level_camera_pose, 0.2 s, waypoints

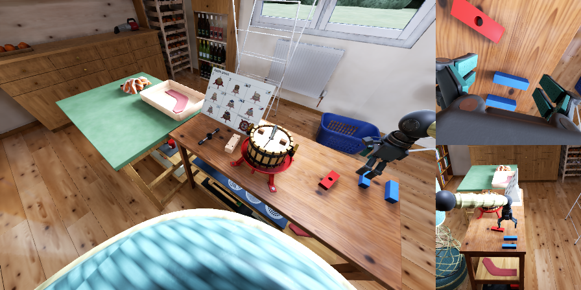R 627 522 351, -1 100 0, 63 1 78, 112. Camera 1376, 0 74 67, 100 0 0
R657631338499600500563501578112

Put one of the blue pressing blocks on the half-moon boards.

R666636336499600500563500577112
